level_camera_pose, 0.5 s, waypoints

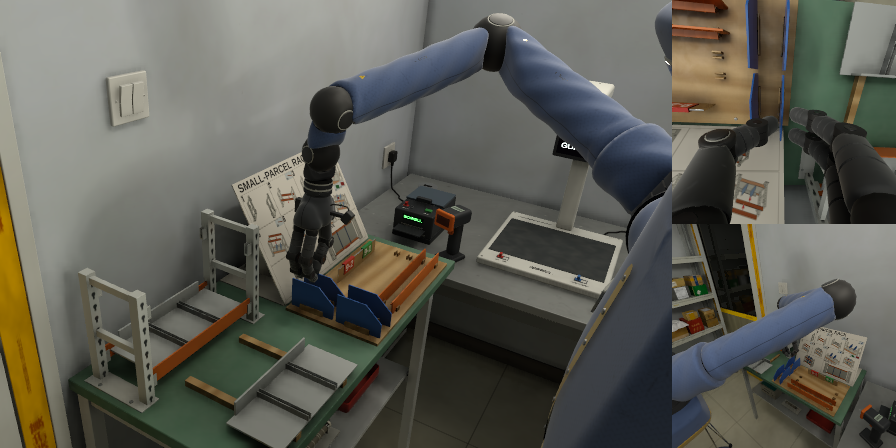R -13 657 1118, -3 100 -4, -50 -5 -86, 13, tips 0 -19 177, 15 17 178, -15 17 178. Base. Camera 769, 3 44 90, 100 -6 0
R497664530497600496450495414013t500500500i500500500m500500500 B500500500

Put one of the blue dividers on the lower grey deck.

R497668530497600496450495414013i500501500m500501500 B500501500
